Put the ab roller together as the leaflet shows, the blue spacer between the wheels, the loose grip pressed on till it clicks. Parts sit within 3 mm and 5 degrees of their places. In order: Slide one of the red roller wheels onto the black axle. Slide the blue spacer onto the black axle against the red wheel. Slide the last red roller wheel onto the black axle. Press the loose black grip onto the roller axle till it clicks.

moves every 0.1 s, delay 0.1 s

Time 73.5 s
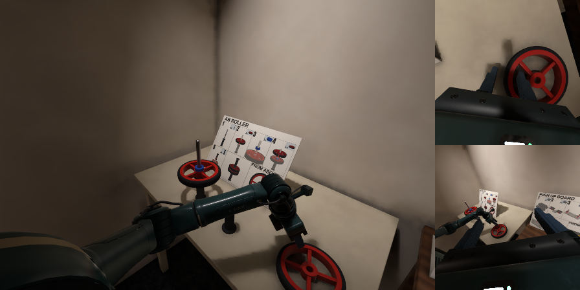C525 R599520244506521598600498494110e617578175 L560628355542590507516500401042e465590331 E533525

L503514496
L501514498
L500513500
L500513500
L500508500
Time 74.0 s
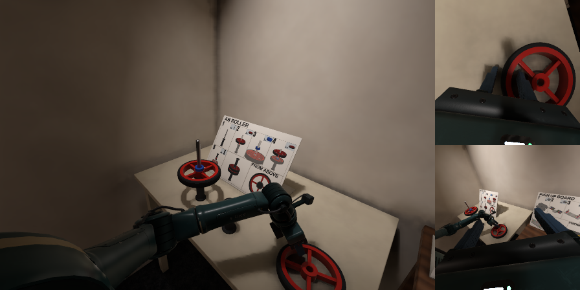C525 R599520244506521598600498494110e617578175 L561634354542591506514500401042e466592330 E533525

hold
hold
L500500500500500500460
L500500500500500500460
L500500500500500500460
hold
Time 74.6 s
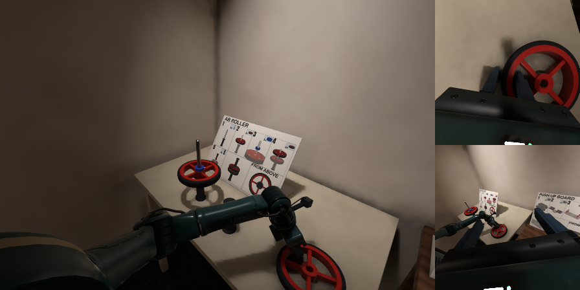C525 R599520244506521598600498494110e617578175 L561636354542590506514500401031e465593329 E533525

hold
hold
L500494500
L500485500
L499475502
